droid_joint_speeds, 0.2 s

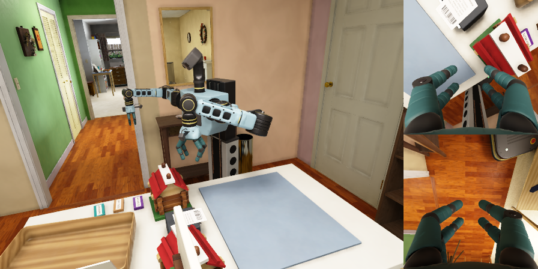R joints 96 109 -89 108 90 -98 -76, 309 -538 160, 0 0 -100, 26 96 0, 26, tips 18 -21 131, 19 21 131, -19 22 131, -19 -21 131. L joints 84 89 -61 118 -79 110 -24, 362 386 249, 1 0 -100, 57 -82 1, 46, tips 19 31 131, 19 -31 131, -19 -30 131, -19 30 131. Torso joints 658. Base. Camera 806 1146 674, -51 -78 -36, -82 56 -5

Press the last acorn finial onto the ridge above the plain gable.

[0.01, -0.01, 0.03, -0.01, 0.01, -0.04, 0.00, 0.76, 0.000, 0.000, 0.000, 0.000, 0.000, 0.000, 0.000, 0.000, 0.000, 0.000, 0.000, 0.000, 0.27, 0.33, -0.09, 0.15, 0.17, 0.12, -0.13, 0.59, 0.000, 0.000, 0.000, 0.000, 0.000, 0.000, 0.000, 0.000, 0.000, 0.000, 0.000, 0.000, -0.011, 0.000, 0.000, 0.00]
